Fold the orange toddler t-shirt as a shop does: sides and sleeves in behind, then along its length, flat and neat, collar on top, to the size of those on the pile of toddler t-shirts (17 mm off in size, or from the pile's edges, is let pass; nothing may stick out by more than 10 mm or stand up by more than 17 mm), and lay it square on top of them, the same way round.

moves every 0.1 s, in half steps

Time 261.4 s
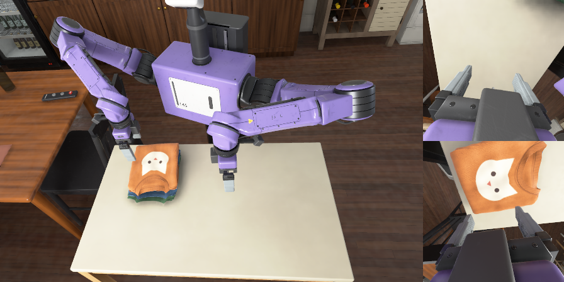C550 R412693403501600500500500400094e366616470 L496687365500600500500500600094e579631380

R446472465e490512502
R450476467
R456482472
R465486476
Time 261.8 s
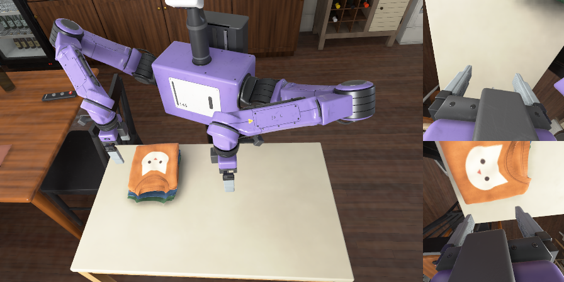C550 R404689398501600500500500400094e364618470 L496687365500600500500500600094e579631380

R477492484
hold
hold
hold
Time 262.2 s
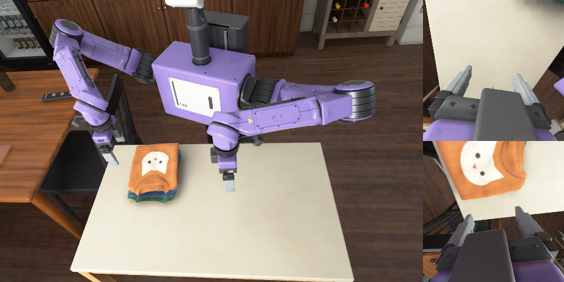C550 R401688396500600500500500400094e364618470 L496687365500600500500500600094e579631380

hold
L500498500
R500490500e500492500 L500490500e499494497
R500476500e500478500 L500476500e499480497
R500456500e500460500 L500456500e501462498
